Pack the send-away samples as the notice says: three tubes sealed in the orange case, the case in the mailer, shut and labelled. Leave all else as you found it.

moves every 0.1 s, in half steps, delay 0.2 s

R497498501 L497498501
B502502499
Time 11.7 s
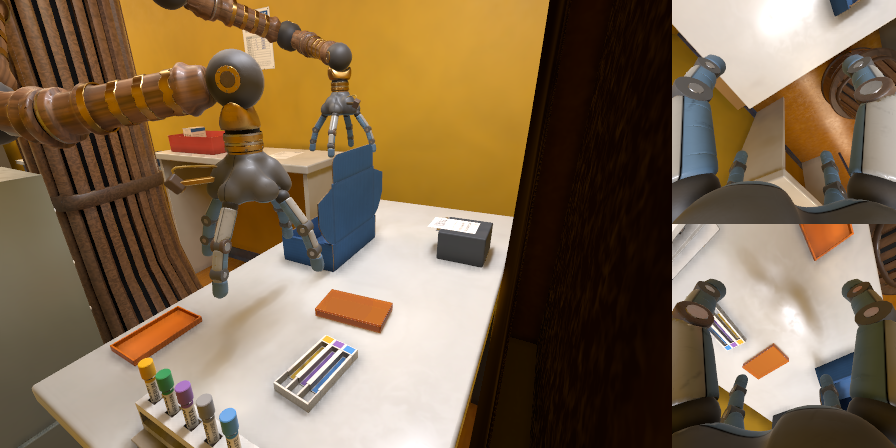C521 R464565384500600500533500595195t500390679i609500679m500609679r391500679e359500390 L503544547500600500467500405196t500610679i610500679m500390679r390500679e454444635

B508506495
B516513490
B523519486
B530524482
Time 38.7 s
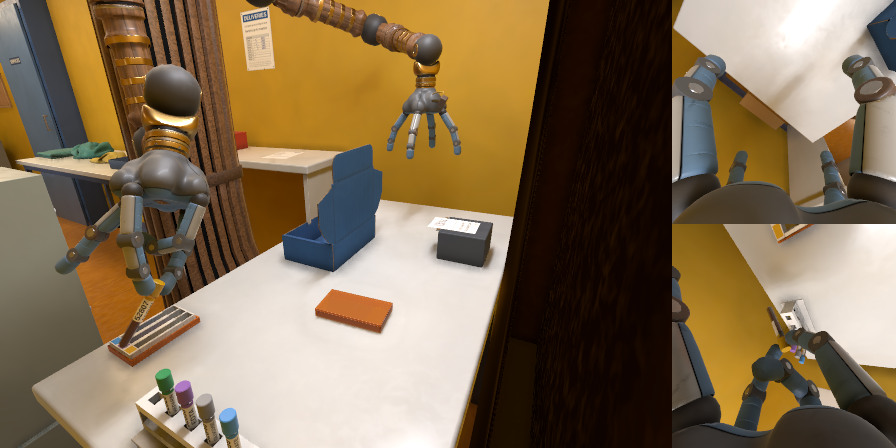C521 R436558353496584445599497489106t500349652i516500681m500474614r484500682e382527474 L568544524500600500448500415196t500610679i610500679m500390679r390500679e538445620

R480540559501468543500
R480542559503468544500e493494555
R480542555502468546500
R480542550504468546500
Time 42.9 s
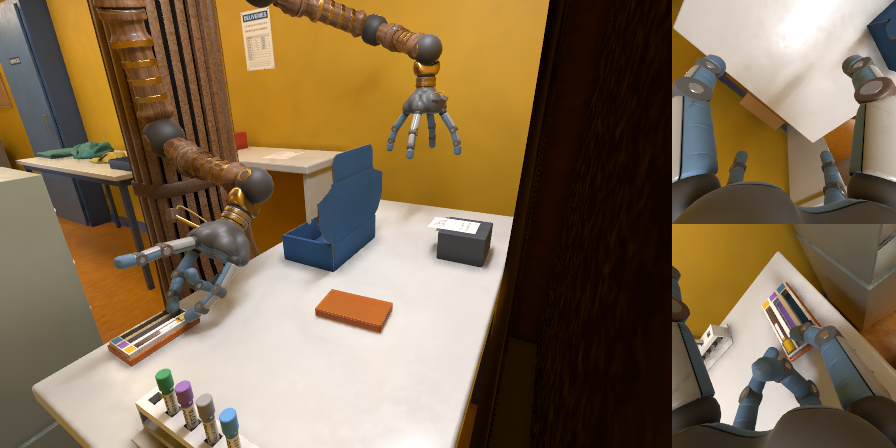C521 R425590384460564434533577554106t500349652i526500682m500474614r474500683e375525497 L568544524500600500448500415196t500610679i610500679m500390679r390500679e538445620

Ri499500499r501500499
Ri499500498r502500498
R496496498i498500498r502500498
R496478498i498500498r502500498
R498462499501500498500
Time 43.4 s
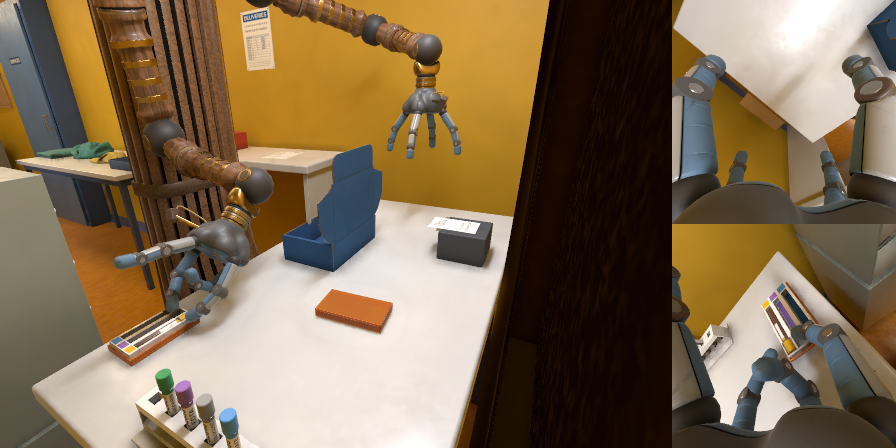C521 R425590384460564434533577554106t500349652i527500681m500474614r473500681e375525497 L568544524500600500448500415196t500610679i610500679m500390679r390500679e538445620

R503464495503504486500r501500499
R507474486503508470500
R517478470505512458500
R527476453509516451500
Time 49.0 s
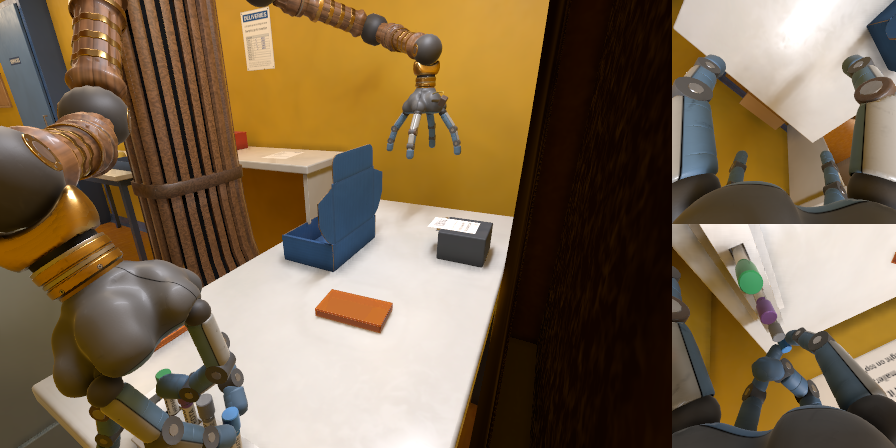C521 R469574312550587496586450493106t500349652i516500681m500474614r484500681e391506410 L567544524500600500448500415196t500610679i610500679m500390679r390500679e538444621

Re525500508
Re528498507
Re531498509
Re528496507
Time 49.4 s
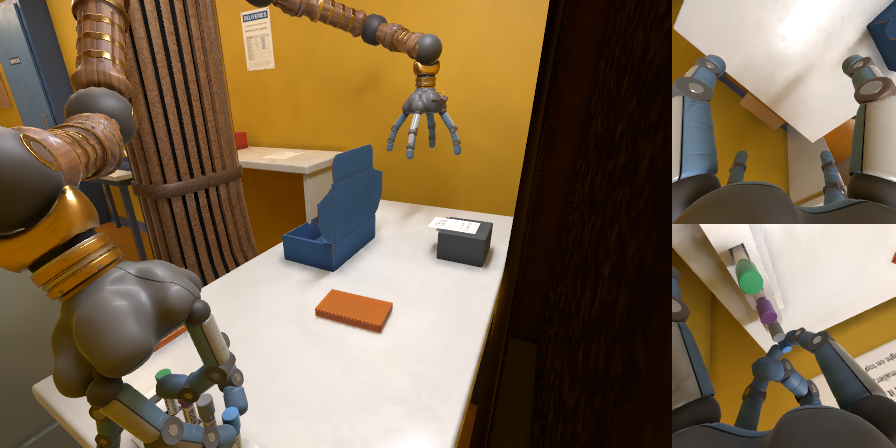C521 R469574312550587496586450493106t500349652i516500681m500474614r484501681e393506411 L567544524500600500448500415196t500610679i610500679m500390679r390500679e538445621

Re526496506
R499500502e529496505
Re532496507
Re530494506
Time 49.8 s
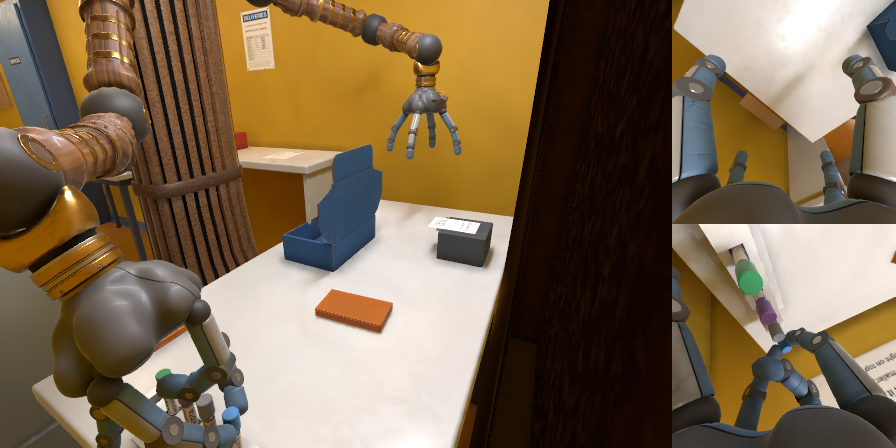C521 R469574312550586496586450493106t500349652i516500681m500474614r484501681e398507413 L568544524500600500448500415196t500610679i610500679m500390679r390500679e538444621

R499498502e527494504
R499482502e519494503
R497462501
R498436499497500501500
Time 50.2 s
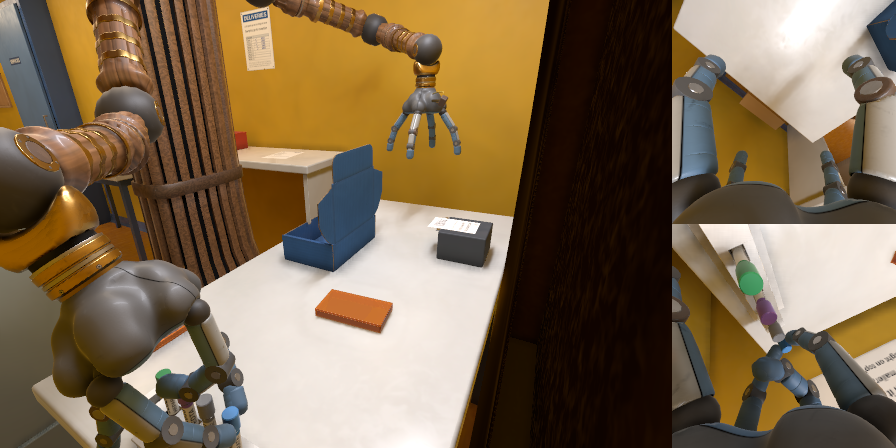C521 R469574312550586497586450493106t500349652i516500681m500474614r484501681e404506415 L568544524500600500448500415196t500610679i610500679m500390679r390500679e538445621

R497420501496500503500
R499434502484492510500
R500462504469480523500
R497474514462476528500
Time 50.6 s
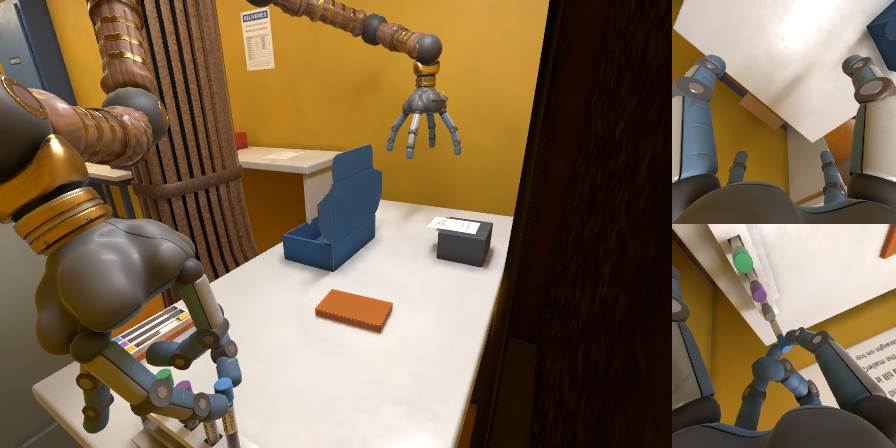C521 R469562312549587495587451494106t500349652i516500682m500474614r484500681e405507416 L567544524500600500448500415196t500610679i610500679m500390679r390500679e538445621

R492472521459476529500
R482470531458476531500
R472470544461476534500
R461472561464476536500
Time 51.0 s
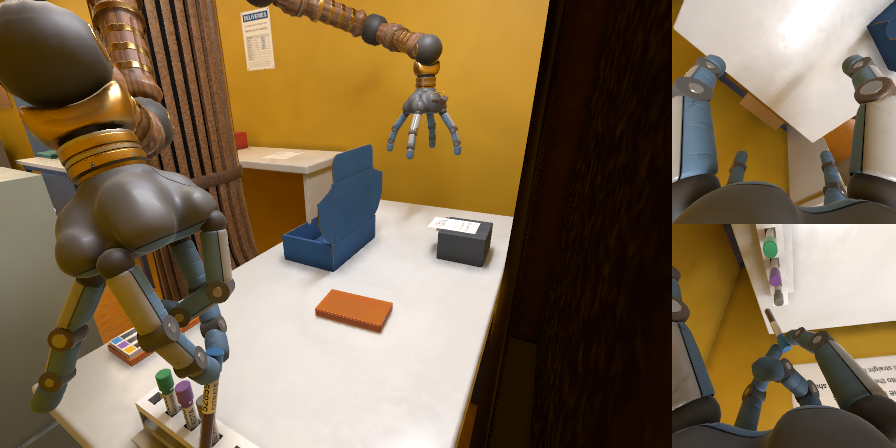C521 R467555314534591477593470520106t500349652i516500682m500474614r484500681e403512424 L568544524500600500448500415196t500610679i610500679m500390679r390500679e538445621

R451476576467478540500
R442484590471480541500
R438492599476482544500
R434502601481484544500
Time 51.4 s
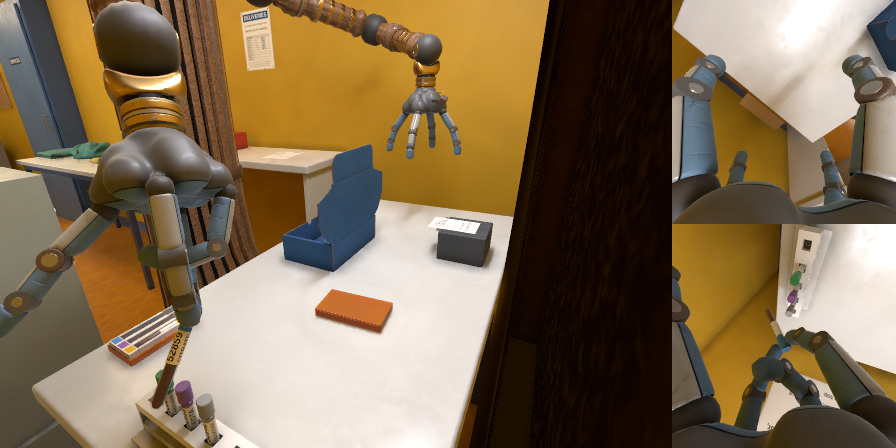C521 R459548326515588456591505541106t500349652i516500682m500474614r484500681e396520441 L567544524500600500448500415196t500610679i610500679m500390679r390500679e538444621

R433510601488484543500
R434518599491486545500
R434526599493488546500
R434536597496490545500
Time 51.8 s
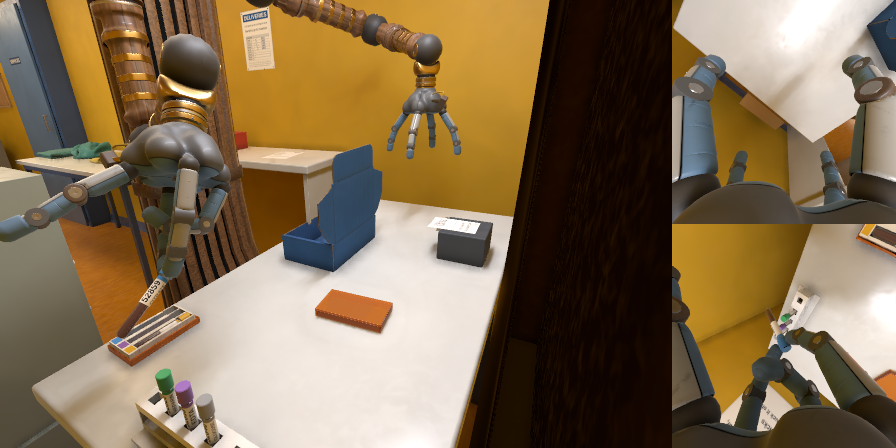C521 R444547348495582443577539550106t500349652i516500682m500474614r484500681e385526463 L568544524500600500448500415196t500610679i610500679m500390679r390500679e538445621

R435544595497490543500
R439556593498490544500
R442566585501490543500
R448578575502494532500
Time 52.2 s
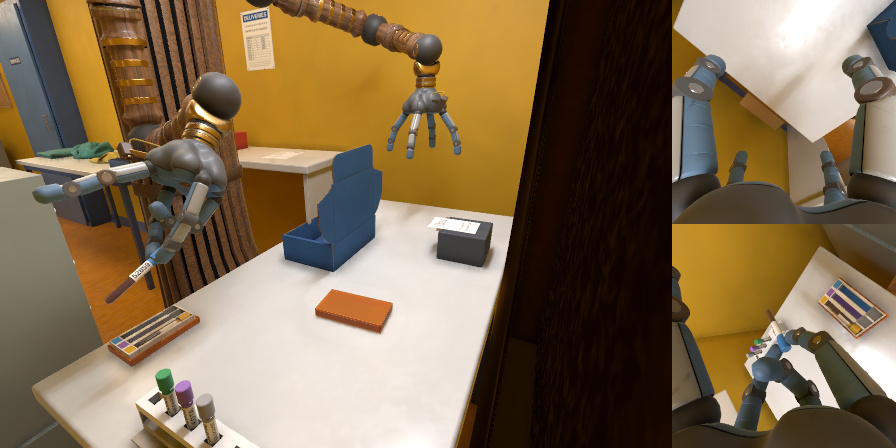C521 R430554369475574437555564553106t500349652i516500682m500474614r484500681e372527481 L568544524500600500448500415196t500610679i610500679m500390679r390500679e538445620

R456588563503498517500
R467586544504500506500
R480578528
R488560514502500501500
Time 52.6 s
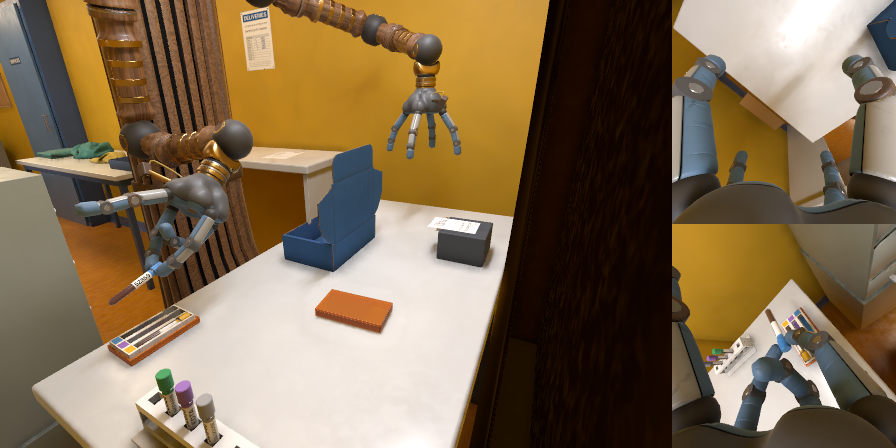C521 R418570385462567436536575556106t500349652i516500682m500474614r484500681e361525493 L568544524500600500448500415196t500610679i610500679m500390679r390500679e538445620

R495540506
R497522501
hold
hold
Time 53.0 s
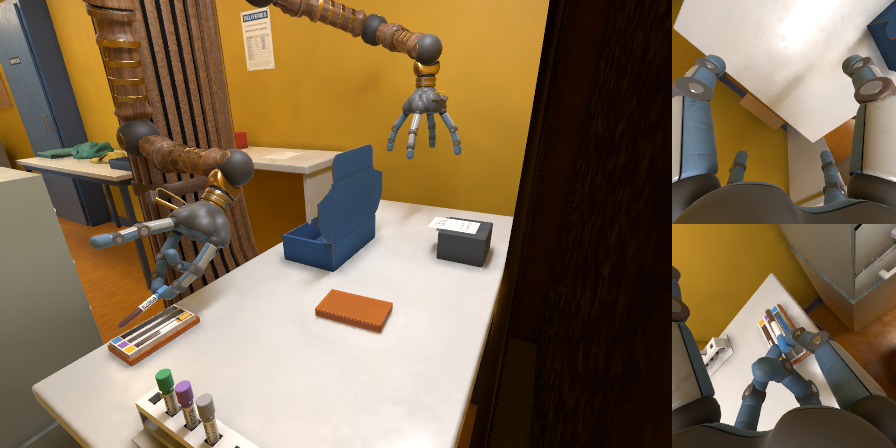C521 R415584389461566436535575556106t500349652i516500682m500474614r484500681e359524495 L568544524500600500448500415196t500610679i610500679m500390679r390500679e538445620

hold
hold
hold
hold
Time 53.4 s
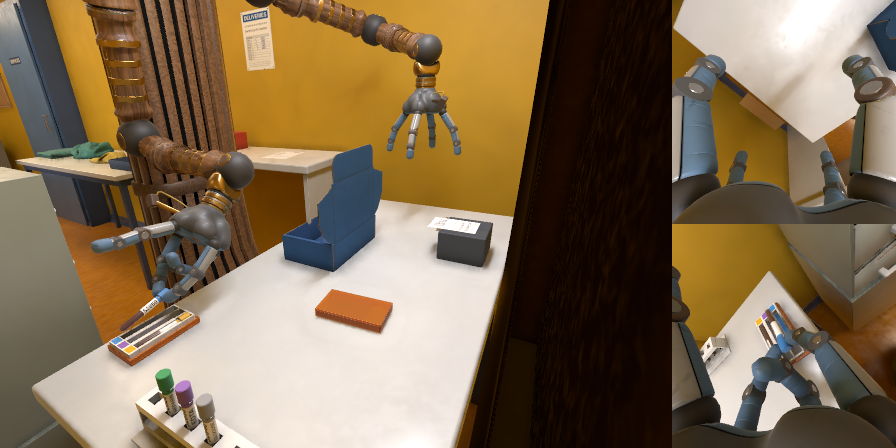C521 R415584389461567437535574557106t500349652i516500682m500474614r484500681e359524495 L568544524500600500448500415196t500610679i610500679m500390679r390500679e538445620

R496500498
R497500496
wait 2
R502510505500502500500
R506520510
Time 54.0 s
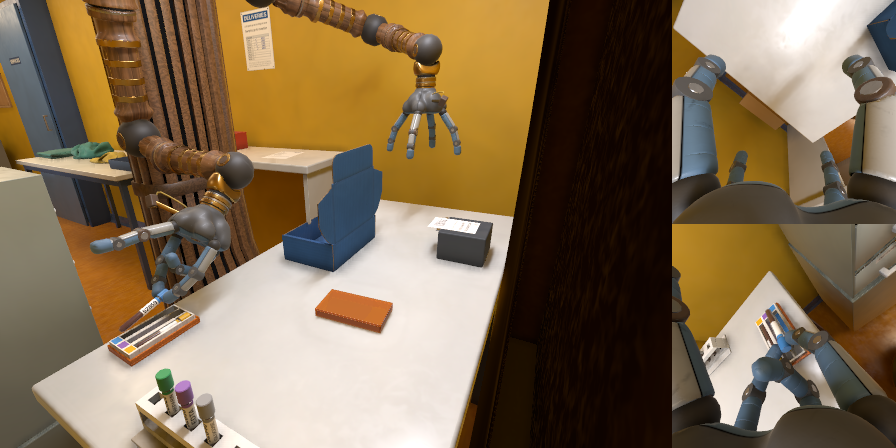C521 R415585389461567437535574557106t500349652i516500682m500474614r484500681e359524495 L568544524500600500448500415196t500610679i610500679m500390679r390500679e538445620

R504522506
R499518502
R496514498
R495512497
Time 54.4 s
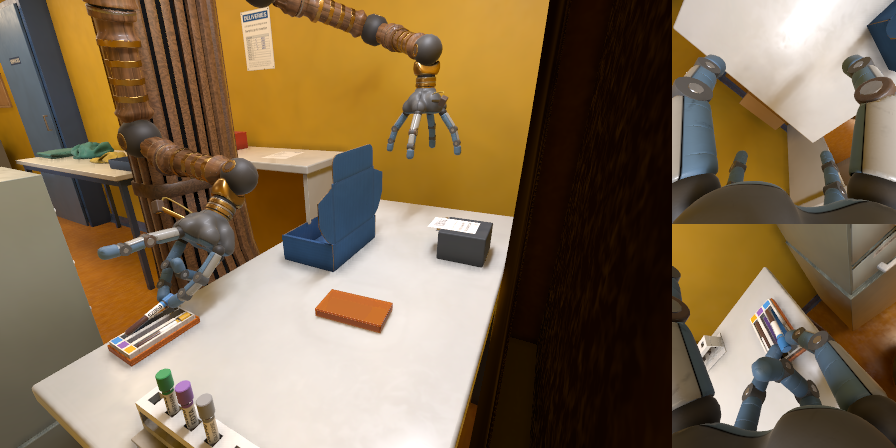C521 R416588390460567437535575556106t500349652i516500682m500474614r484500681e360524494 L568544524500600500448500415196t500610679i610500679m500390679r390500679e538445620

R494508495
R495502493
R496498496
hold
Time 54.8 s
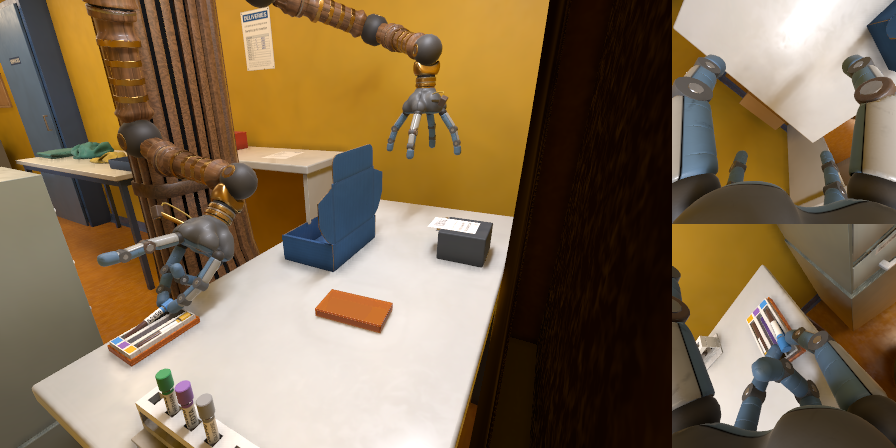C521 R416591390460567437535575556106t500349652i516500682m500474614r484500681e360524494 L568544524500600500448500415196t500610679i610500679m500390679r390500679e538445620

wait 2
R496500498
hold
Ri505500501r495500501
hold
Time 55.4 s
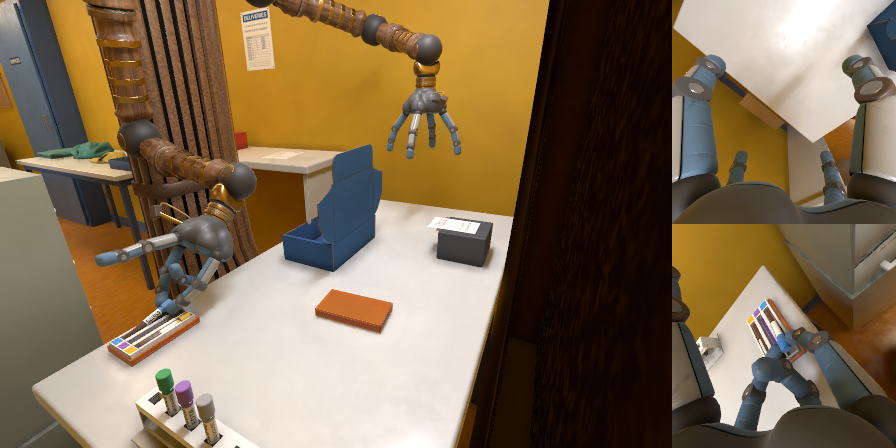C521 R416590389460567437535574557106t500349652i516500682m500474614r484500681e360524494 L568544524500600500448500415196t500610679i610500679m500390679r390500679e538445620

Ri505500501r495500501
Ri505500501r495500501
Ri505500500r495500500
Ri505500500r495500500
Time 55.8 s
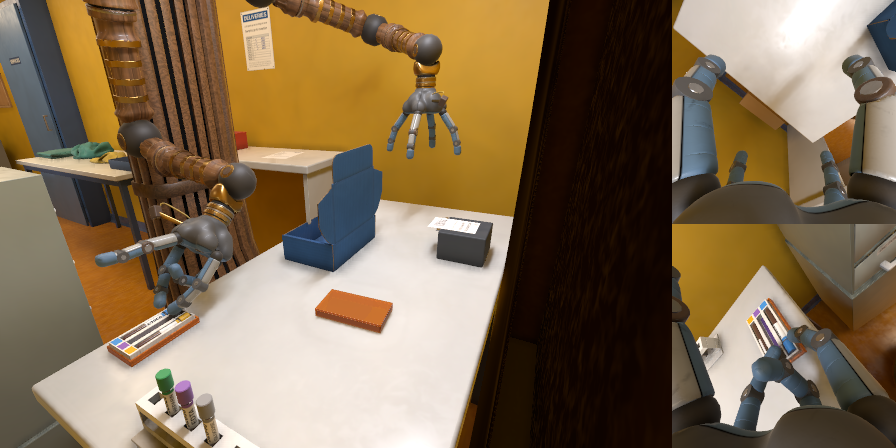C521 R416590389460567437535574557106t500349652i521500682m500474614r479500682e360524493 L568544524500600500448500415196t500610679i610500679m500390679r390500679e538445620

Ri505500500r495500500
Ri504500500r496500500
Ri502500499r498500499
hold
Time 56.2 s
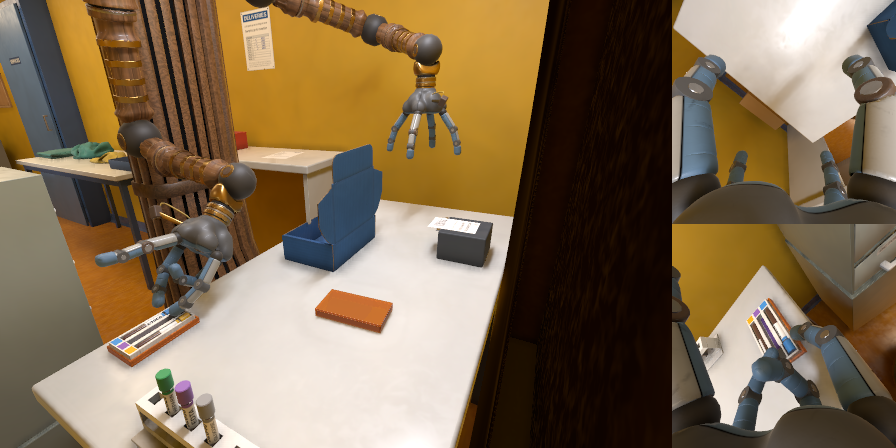C521 R416590389460567437535574557106t500349652i527500682m500474614r474500682e360524493 L568544524500600500448500415196t500610679i610500679m500390679r390500679e538445620

Ri499500498r501500498
Ri498500498r502500498
Ri497500498r502500498
R497490501
R497470501i499500499
R499460497501504494500
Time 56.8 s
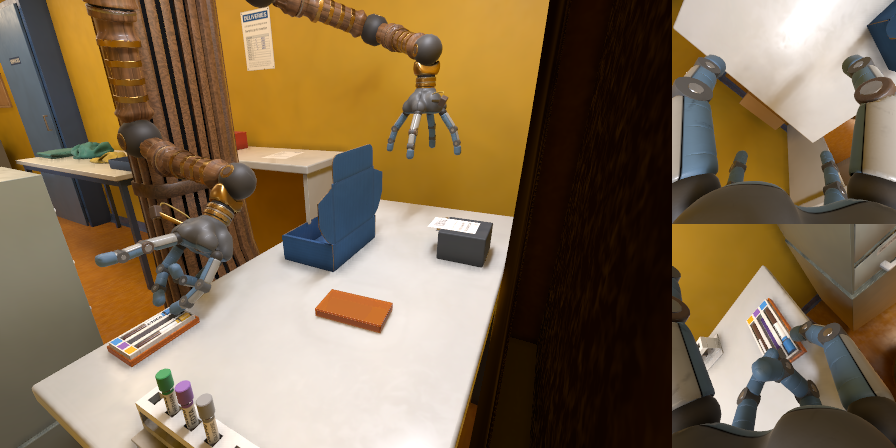C521 R415590389460567437535574557106t500349652i525500680m500474614r475500679e360524493 L568544524500600500448500415196t500610679i610500679m500390679r390500679e538445620

R500462491500508482500
R504466482498512468500
R508466470498518459500e497500496
R516464459501522453500e507504481
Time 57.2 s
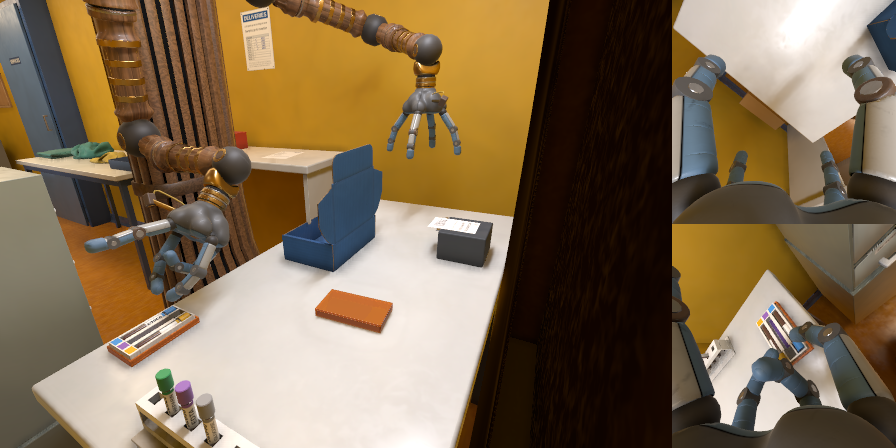C521 R416582388464570439545571555106t500349652i525500679m500474614r475500679e359524495 L568544524500600500448500415196t500610679i610500679m500390679r390500679e538445620

R523462444503524453500
R530462430505524453500
R536462422507524454500
R539462417510526453500
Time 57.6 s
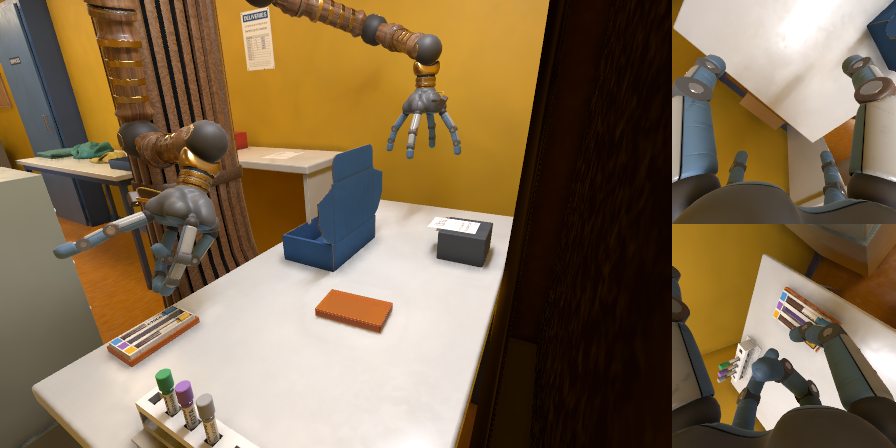C521 R421575378481581444575549545106t500349652i525500679m500474614r475500679e361525493 L568544524500600500448500415196t500610679i610500679m500390679r390500679e538445620

R540462410511528454500
R543466408513528455500
R543470408515528456500
R543472408517528457500
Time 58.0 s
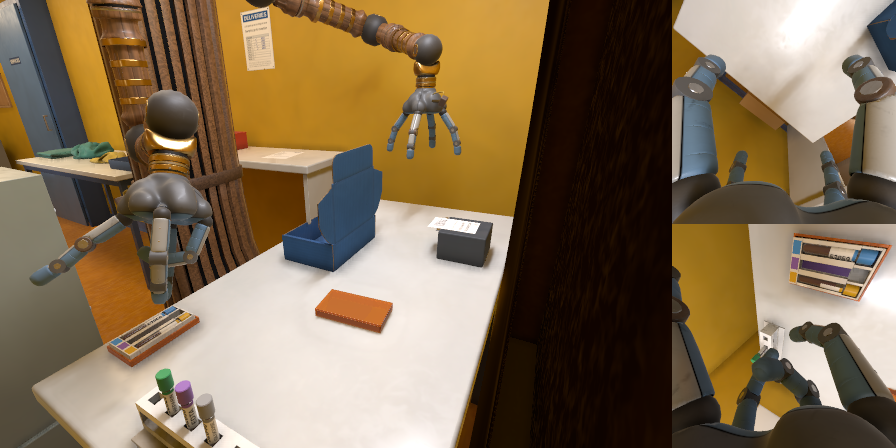C521 R432567360500588453594516529106t500349652i525500679m500474614r475500679e373527479 L568544524500600500448500415196t500610679i610500679m500390679r390500679e538445620

R544478410519528458500
R541484413519530461500
R537490420521530461500
R532496431524528460500
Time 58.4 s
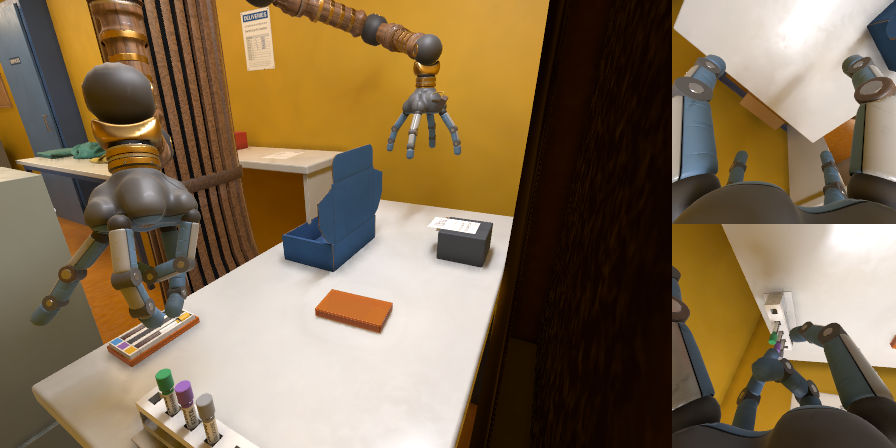C521 R443562340519591464598482507106t500349652i525500679m500474614r475500679e384526458 L568544524500600500448500415196t500610679i610500679m500390679r390500679e538445620

R526502442527526464500
R519508456524524469500
R512514470521520475500
R505516485516514481500
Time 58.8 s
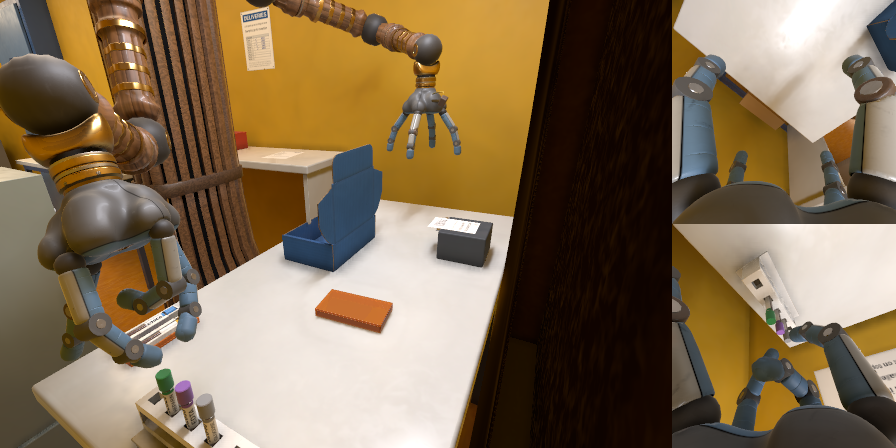C521 R451561325538589475588457480106t500349652i525500679m500474614r475500679e392521441 L568544524500600500448500415196t500610679i610500679m500390679r390500679e538445621

R503516495510508489500
R499512497504504496500
R500504500501502498500
hold
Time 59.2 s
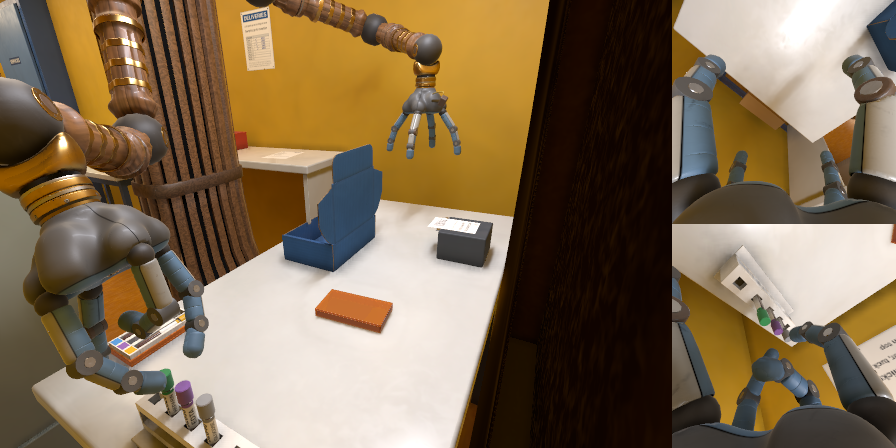C521 R453565322546587481580450467106t500349652i525500679m500474614r475500679e393519435 L567544524500600500448500415196t500610679i610500679m500390679r390500679e538445621

hold
hold
R497500501
hold
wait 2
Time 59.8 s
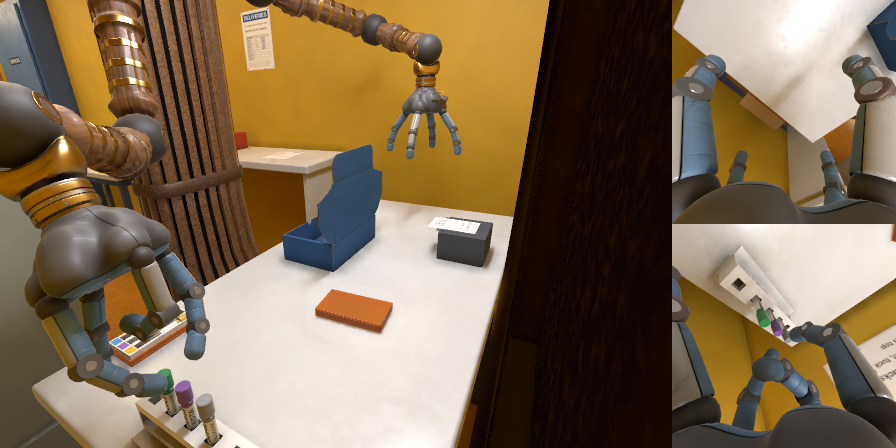C521 R453565322546587481580450467106t500349652i525500679m500474614r475500679e393519435 L568544524500600500448500415196t500610679i610500679m500390679r390500679e538445621

hold
hold
R499498502
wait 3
R500510500
R500524500
R500530500
R498528499
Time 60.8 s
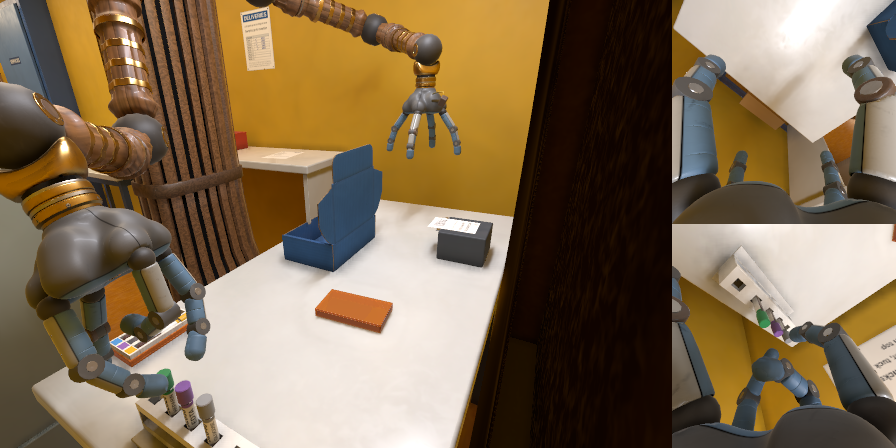C521 R454566322546587481580450467106t500349652i525500679m500474614r475500679e393519435 L567544524500600500448500415196t500610679i610500679m500390679r390500679e538445621

R497524501
R497518501
R499508502500500500500
R499500502
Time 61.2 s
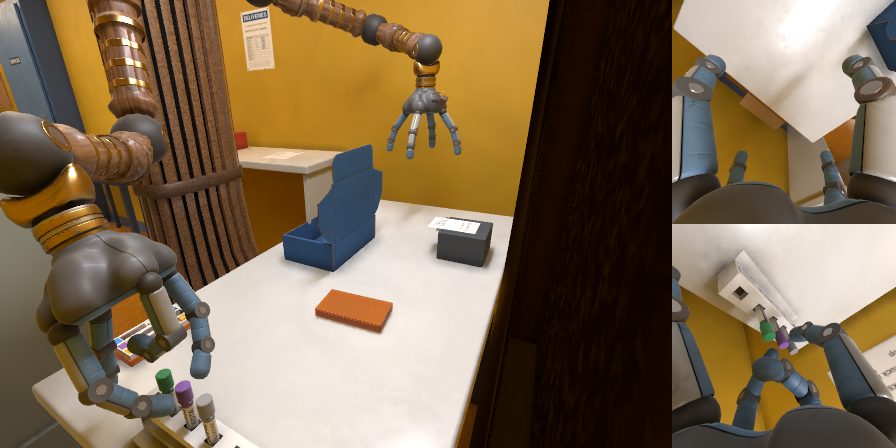C521 R454573322546587481580450467106t500349652i525500679m500474614r475500679e393519436 L568544524500600500448500415196t500610679i610500679m500390679r390500679e538445621

hold
hold
Ri495500500r505500500
hold
Ri495500500r505500500
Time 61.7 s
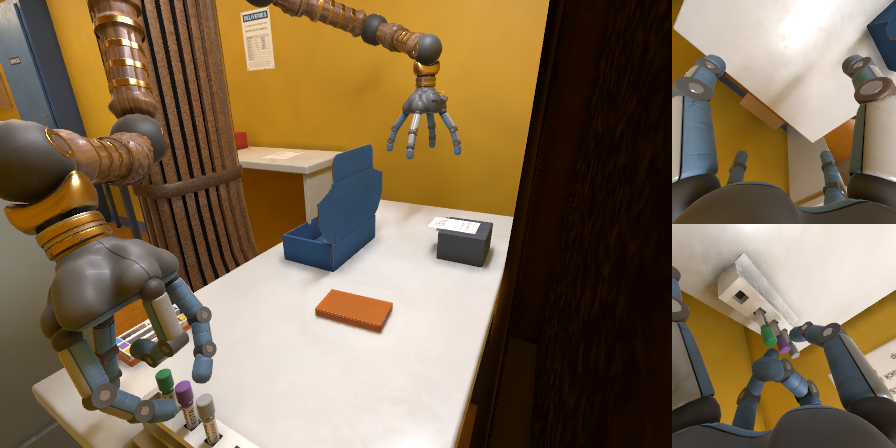C521 R454574322546587481580450467106t500349652i525500679m500474614r475500679e393519436 L568544524500600500448500415196t500610679i610500679m500390679r390500679e538445621

Ri495500500r505500500
Ri495500500r505500500
Ri495500500r505500500
Ri495500500r505500500
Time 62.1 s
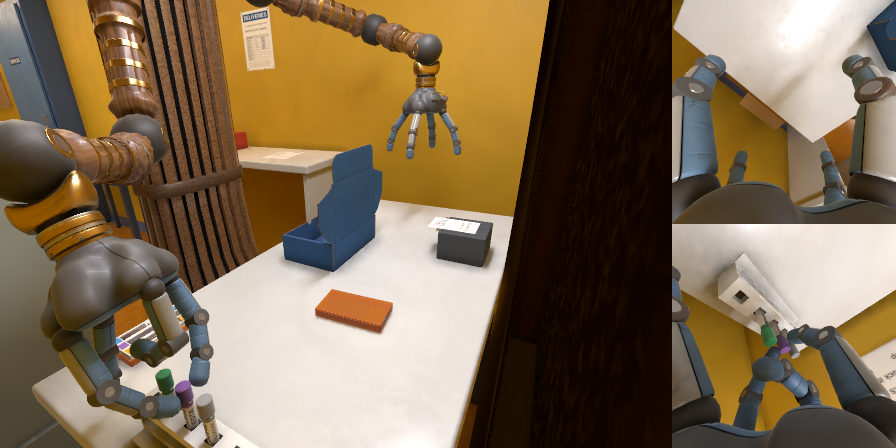C521 R454574322546587481580450467106t500349652i519500679m500474614r480500679e393519436 L568544524500600500448500415196t500610679i610500679m500390679r390500679e538445621

Ri495500500r505500500
Ri495500499r505500499
Ri492500498r508500498
Ri493500497r508500497
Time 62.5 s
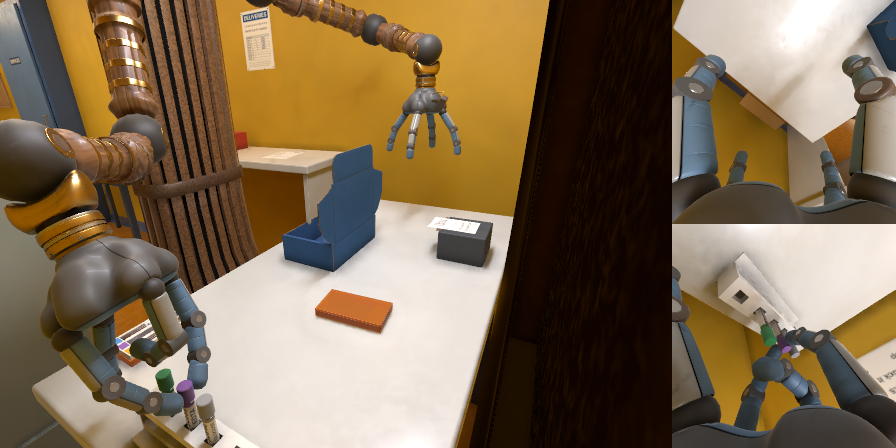C521 R454574322546587481580450467106t500349652i516500681m500474614r483500681e393519436 L567544524500600500448500415196t500610679i610500679m500390679r390500679e538445621

hold
R497498501i493499496r507499496
R497478501
R498454499
R500426500
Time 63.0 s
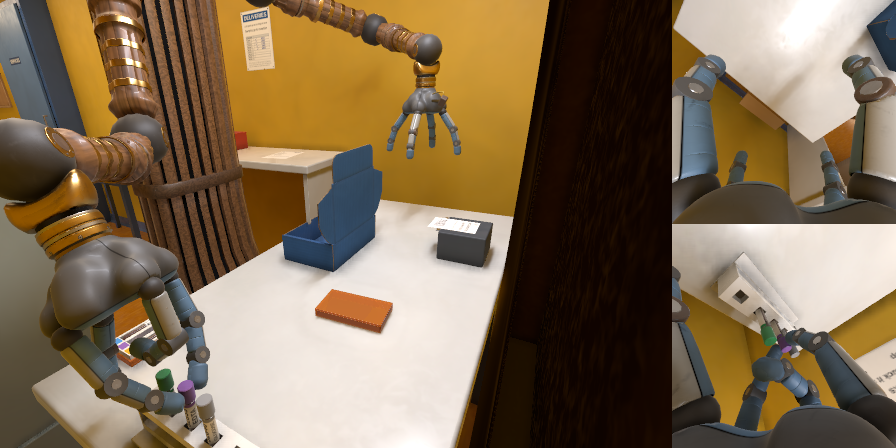C521 R454574322546587481580450467106t500349652i516500681m500474614r484501682e393519436 L568544524500600500448500415196t500610679i610500679m500390679r390500679e538445621

R499404502499498502500
R500394509491490509500
R502398519481482520500
R502422532474474530500
